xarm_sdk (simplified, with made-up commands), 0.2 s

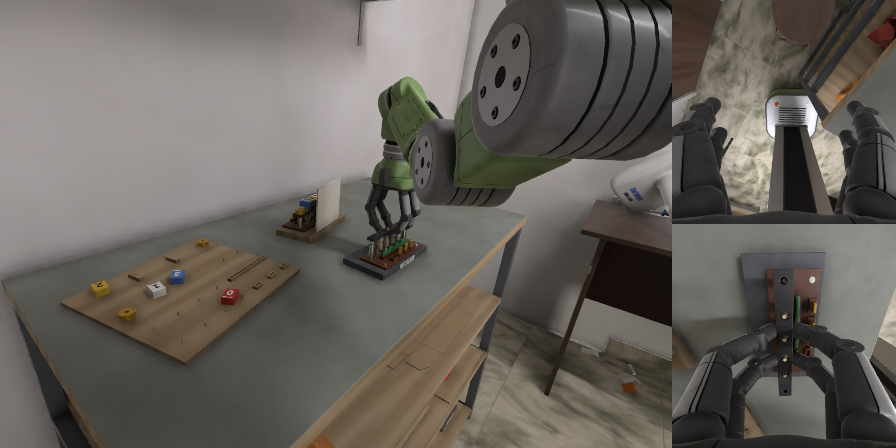R 173 -614 72, -1 0 -100, -87 49 1, 11, tips 18 -13 146, 18 15 146, -18 14 146, -18 -13 146. L 452 79 190, 0 0 -100, 0 -100 0, 126, tips 18 74 147, 18 -74 147, -18 -74 147, -18 74 147. Base. Camera 190 102 357, 13 -92 -37, -99 -16 6
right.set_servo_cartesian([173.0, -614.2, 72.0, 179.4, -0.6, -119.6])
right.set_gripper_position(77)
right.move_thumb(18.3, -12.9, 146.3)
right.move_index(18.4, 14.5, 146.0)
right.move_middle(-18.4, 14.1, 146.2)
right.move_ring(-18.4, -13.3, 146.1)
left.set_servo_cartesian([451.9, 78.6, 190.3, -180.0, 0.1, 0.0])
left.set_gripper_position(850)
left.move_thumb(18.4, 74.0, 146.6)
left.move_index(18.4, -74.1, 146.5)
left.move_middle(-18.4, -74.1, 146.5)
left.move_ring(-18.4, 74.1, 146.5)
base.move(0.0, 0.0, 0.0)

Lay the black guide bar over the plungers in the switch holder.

right.set_servo_cartesian([172.5, -613.6, 69.1, 179.5, -0.6, -119.6])
right.set_gripper_position(0)
right.move_thumb(18.3, 0.1, 140.9)
right.move_index(18.4, -5.4, 136.8)
right.move_middle(-18.4, -5.8, 137.1)
right.move_ring(-18.4, 6.6, 136.9)
left.set_servo_cartesian([452.2, 78.6, 190.2, -180.0, 0.0, 0.0])
base.move(0.1, 0.0, 0.0)
